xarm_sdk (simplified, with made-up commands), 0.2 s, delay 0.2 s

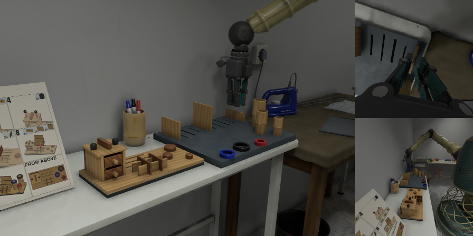R 698 -276 91, 1 0 -100, -10 -99 0, 18. Camera 21 766 377, 65 -71 -28, -73 -68 2
arm.set_servo_cartesian([698.5, -276.2, 90.5, 180.0, -0.4, -5.9])
arm.set_gripper_position(137)

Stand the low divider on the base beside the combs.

arm.set_servo_cartesian([699.0, -275.8, 85.8, 179.8, -0.5, -5.9])
